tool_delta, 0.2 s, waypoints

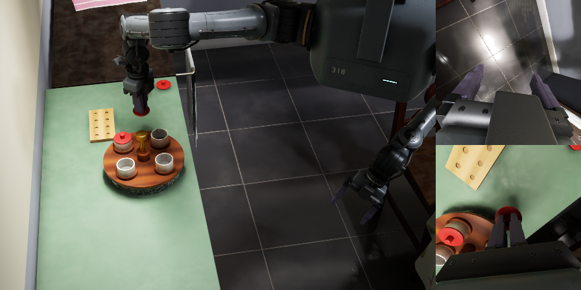R -237 1226 1508, -1 100 0, 48 1 88, 12. L 396 1404 1242, -45 89 -12, -82 -35 46, 94. Base. Camera 2193, 0 68 74, 100 0 0

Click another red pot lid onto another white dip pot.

R425455475499500500488 L500500500500500500500 B500500500
